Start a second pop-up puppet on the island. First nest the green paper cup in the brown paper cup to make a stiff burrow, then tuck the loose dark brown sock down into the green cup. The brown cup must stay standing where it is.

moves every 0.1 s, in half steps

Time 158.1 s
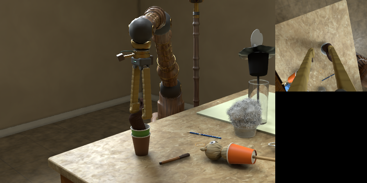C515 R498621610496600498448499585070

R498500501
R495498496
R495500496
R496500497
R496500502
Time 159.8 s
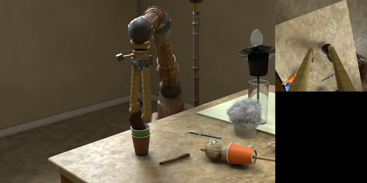C515 R498621609496600498448499585071

R503508496
R504508500
R505508504
R505508504
R501508502
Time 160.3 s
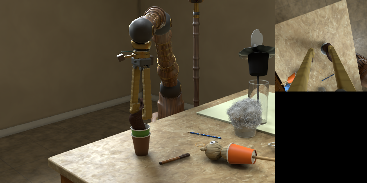C515 R498621610495600499448499585071

hold
R496508497
R495508496
R495508494
R495508496
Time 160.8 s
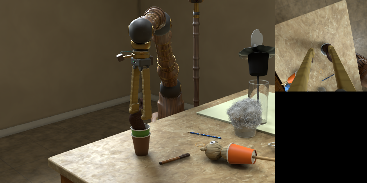C515 R498621609495600499448498585071

hold
R498510501
R500510504
R500508504
R501508502
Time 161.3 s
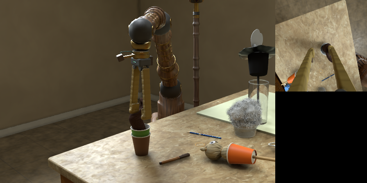C515 R498621610495600499448498586070

hold
R500508496
hold
hold
R499510498
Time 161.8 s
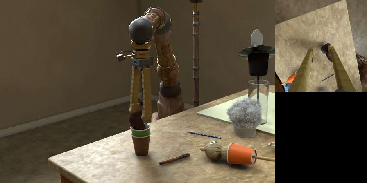C515 R498621610495600499448498585070

R498510496
R499508494
R501508493
R503510496
R503510501
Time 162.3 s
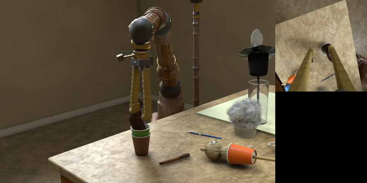C515 R498621609495600499448498585071

R504510503
hold
R501508502
R500508500
R498510496
